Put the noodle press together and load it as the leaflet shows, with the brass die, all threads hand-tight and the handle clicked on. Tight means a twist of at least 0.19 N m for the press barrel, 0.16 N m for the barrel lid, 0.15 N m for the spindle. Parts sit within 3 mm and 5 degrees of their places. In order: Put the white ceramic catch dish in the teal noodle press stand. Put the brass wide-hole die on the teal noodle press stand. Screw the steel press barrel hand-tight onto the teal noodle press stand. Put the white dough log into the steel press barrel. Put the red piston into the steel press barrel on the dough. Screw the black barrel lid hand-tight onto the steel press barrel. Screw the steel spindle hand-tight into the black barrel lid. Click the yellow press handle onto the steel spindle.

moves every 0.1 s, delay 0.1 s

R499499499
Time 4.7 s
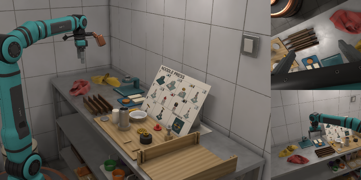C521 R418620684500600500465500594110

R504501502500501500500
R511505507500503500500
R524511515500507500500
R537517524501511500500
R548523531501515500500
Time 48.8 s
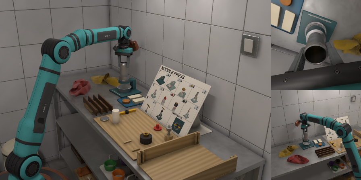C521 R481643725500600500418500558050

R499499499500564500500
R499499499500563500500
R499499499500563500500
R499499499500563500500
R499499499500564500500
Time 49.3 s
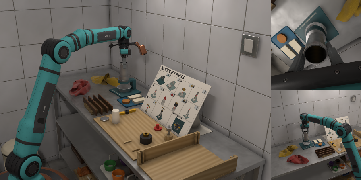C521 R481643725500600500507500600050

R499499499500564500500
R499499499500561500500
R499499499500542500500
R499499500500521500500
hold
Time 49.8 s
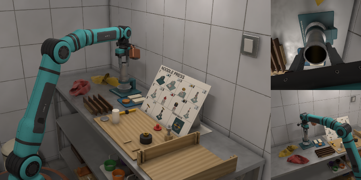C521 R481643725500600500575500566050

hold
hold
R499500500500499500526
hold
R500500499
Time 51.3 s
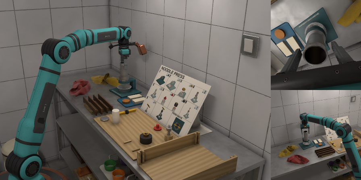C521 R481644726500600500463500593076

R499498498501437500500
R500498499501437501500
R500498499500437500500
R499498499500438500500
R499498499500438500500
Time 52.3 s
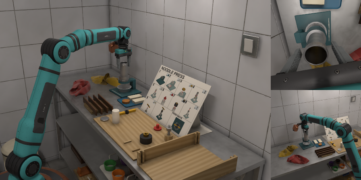C521 R481644725501600500440500420076

R500498499500438501500
R500499499500437500500
R500498498500437500500
R499498498499448500500
R499498499499469500500
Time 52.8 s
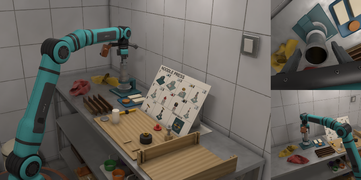C521 R481644725500600500534500406076

R499499500500488500460
R499499499500498500460
R500498498500501500460
R499498499500501500460
R499498499500501500490
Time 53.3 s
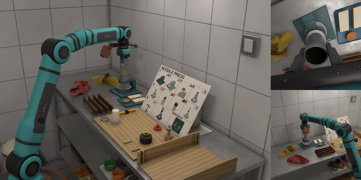C521 R481644725500600500543500410050

R499498499500500500490
R499498499500511500490
R499498499500532500500
R499498499500552500500
R499498499500561500500
R499498499500563500500
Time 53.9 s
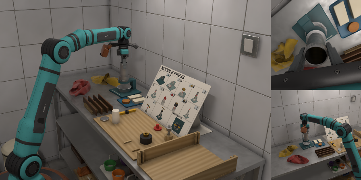C521 R481644725500600500500500400050

R499498499500563500500
R499498499500563500500
R499498499500563500500
R499498500500563500500
R499498500500564500500
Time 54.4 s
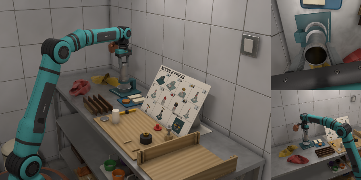C521 R481644725500600500415500448050

R499498500500564500500
R499498500500563500500
R499498500500563500500
R499498500500563500500
R499498500500564500500
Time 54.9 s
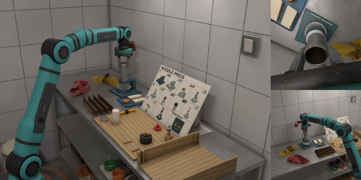C521 R481644725500600500411500546050

R499498499500563500500
R499498499500563500500
R499498499500563500500
R499498500500564500500
R499498500500564500500
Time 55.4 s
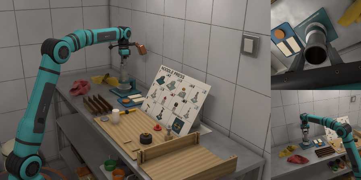C521 R481644725500600500493500600050

R499498500500563500500
R499498499500563500500
R499498499500563500500
R499498499500555500500
R499498499500534500500
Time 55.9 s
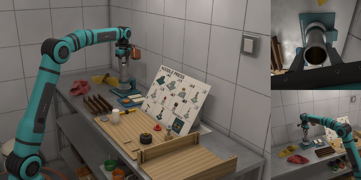C521 R481645725500600500582500558050

hold
hold
R499498499500500500500
hold
hold
R499498499500499500526
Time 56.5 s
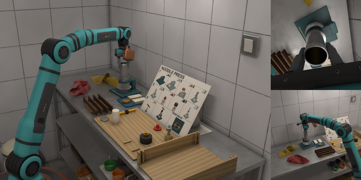C521 R481645725500600500592500540050

hold
hold
R500498499500500500500
R500498499500492500500
R500498499500471500500
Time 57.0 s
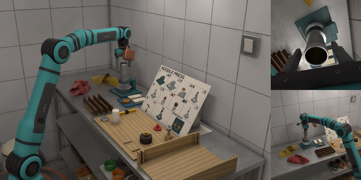C521 R481644725500600500591500542076

R499499499500451500500
R499499499500440500500
R499499499500437500500
R500498498501437500500
R500498498501437500500
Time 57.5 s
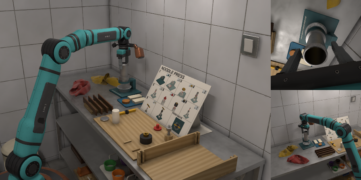C521 R481645726500600499523501597076

R499498498501438500500
R499498499500438499500
R499498499501438499500
R500498499501437500500
R500498498500437500500
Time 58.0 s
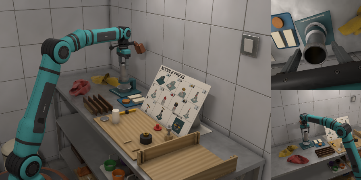C521 R481644725500600500430500572076

R500499499500438500500
R499499499500438500500
R499498499500438501500
R499498499500437501500
R500498499500437500500
